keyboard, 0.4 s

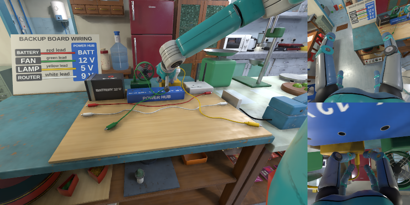R 51 187 617, -5 59 81, -68 -61 41, 35, tips 0 -20 122, 23 0 123, 0 28 123, -24 0 122. L -448 -161 -156, -15 50 85, 82 -42 39, 126, tips 0 73 123, 73 0 123, 0 -73 123, -73 0 123. Base. Head -44 28. Camera 268, 0 47 88, 100 0 0

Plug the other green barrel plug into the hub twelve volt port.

R> r2 s3 z3 thumb 0 -4 0 middle 0 -2 1 ring -4 0 1
